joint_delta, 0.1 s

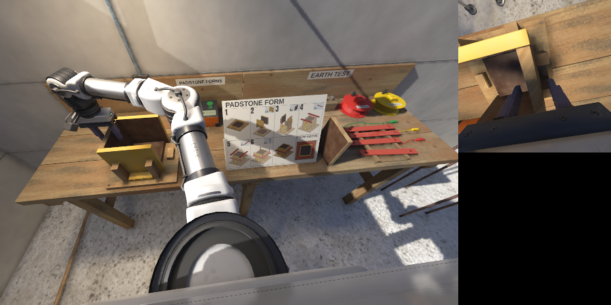R joints -5 96 -91 67 -83 91 -107, 733 401 168, -1 1 -100, 1 100 1, 52. Torso joints 665. Base. Camera 244 -8 648, 60 -7 -80, -11 -99 0

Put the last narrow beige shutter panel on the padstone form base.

R516529520515520527507500 B500500500
